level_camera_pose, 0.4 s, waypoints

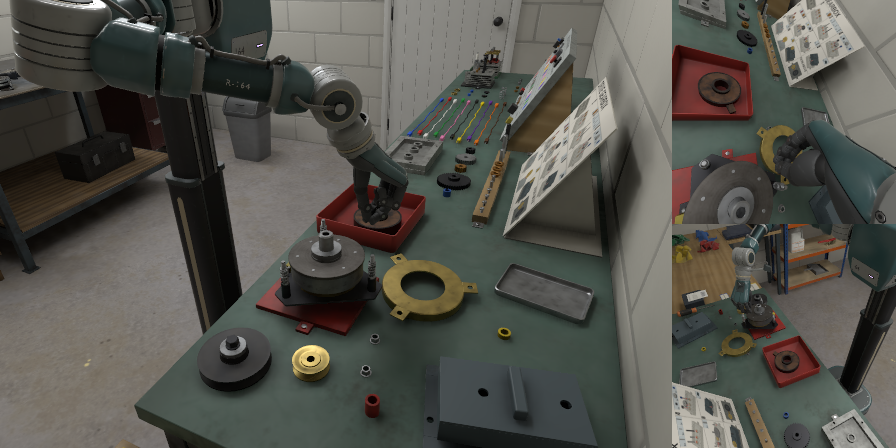R 48 371 659, -16 99 -5, 90 17 40, 0, tips 15 45 124, 23 52 125, 7 51 125, -10 40 65, -21 39 58. Base. Camera 534, -1 51 86, 100 2 0
R512593415484599495590517540000t500500500i500500500m500500500r500500500l500500500 B500500500

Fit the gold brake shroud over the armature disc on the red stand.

R521593417483598493585518550018t500482500i502515501m500515501r500500501l501500500
